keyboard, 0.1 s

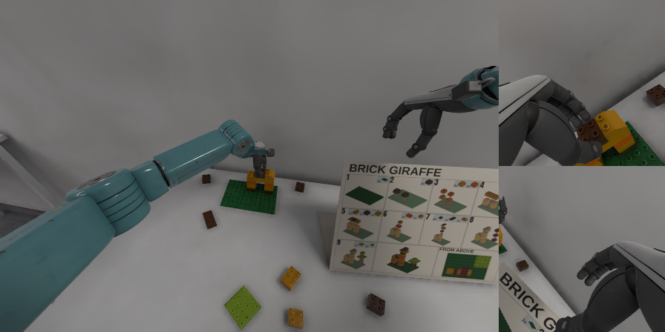R 340 258 369, -9 99 -5, -7 5 100, 61, tips 15 9 124, 21 85 126, 4 85 125. L 40 462 498, 21 98 -6, -21 -1 -98, 32, tips 15 -22 124, 21 -69 126, 4 -69 126. Base. Head 2 42. Camera 573, 0 67 74, 100 0 0

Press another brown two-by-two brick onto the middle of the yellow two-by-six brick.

R> d7 s22 q2 j2 L> d1 r8 s6 e1 z20 thumb 0 5 0 index 0 -6 0 middle 0 -5 0
